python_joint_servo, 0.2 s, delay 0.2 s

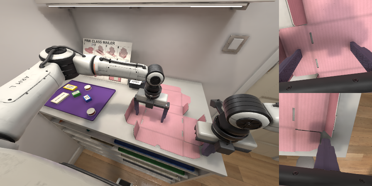R joints 93 46 -98 129 87 -92 84, 334 -195 24, 0 -14 -99, -3 -99 14, 0. L joints 94 22 -100 99 92 -81 74, 436 58 15, 1 0 -100, -3 -100 0, 127. Torso joints 326. Base. Head 17 43. Camera 148 25 451, 70 22 -68, 30 -95 0
right.servo_j([1.628, 0.811, -1.711, 2.254, 1.525, -1.607, 1.469])
right.gripper.move(0.000)
left.servo_j([1.639, 0.388, -1.741, 1.719, 1.609, -1.418, 1.290])
left.gripper.move(0.127)
torso.move(0.326)
base.move(0.000, 0.000, 0.000)
head.move(0.302, 0.750)

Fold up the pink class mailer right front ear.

right.servo_j([1.598, 0.774, -1.725, 2.237, 1.493, -1.591, 1.492])
left.servo_j([1.627, 0.386, -1.750, 1.714, 1.599, -1.406, 1.283])
left.gripper.move(0.128)
head.move(0.300, 0.750)
